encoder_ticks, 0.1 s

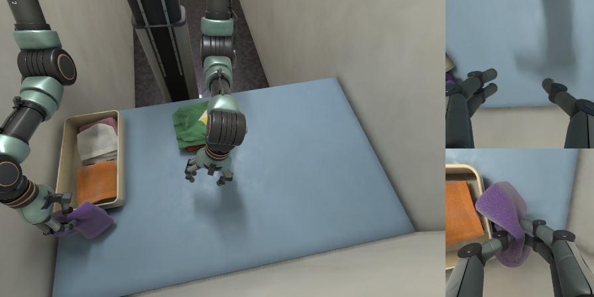R joints 31 1 73 4 -89 -6, 641 -235 153, 26 5 -96, 96 10 27, 1, tips 0 -12 144, 12 6 145, -12 7 145. L joints 20 -5 90 9 -100 -102, 558 150 157, 17 -24 -95, 28 94 -19, 63, tips 0 41 145, 12 -39 147, -12 -40 147. Torso joints 800. Base. Camera 728 183 760, -40 3 -92, 9 100 0
2406,2060,2876,2089,1037,1978,1,0,-12,144,12,6,145,-12,7,145,2277,1989,3075,2151,913,892,63,0,41,145,12,-39,147,-12,-40,147,800,0,0,2048

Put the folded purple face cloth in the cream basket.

2376,2060,2909,2086,1047,1983,0,0,13,129,12,-13,135,-12,-13,134,2277,1990,3075,2152,913,892,63,0,41,145,12,-40,147,-12,-40,147,800,0,0,2048
